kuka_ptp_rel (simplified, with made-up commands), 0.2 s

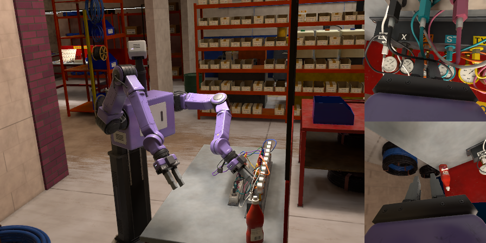R joints 153 -2 -7 120 -22 12 20, 574 -292 187, 68 -6 -73, 9 100 0, 27. L joints 97 14 61 78 -114 -70 117, 695 76 107, 75 16 -64, -19 98 2, 13. Torso joints 677. Base. Camera 1528 -1254 859, -66 70 -29, 73 68 -5

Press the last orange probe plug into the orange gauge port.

L: PTP_REL {A1 -0.61, A2 -0.40, A3 -0.45, A4 -0.60, A5 -0.63, A6 0.53, A7 0.37}
L: GRIP(4.4)
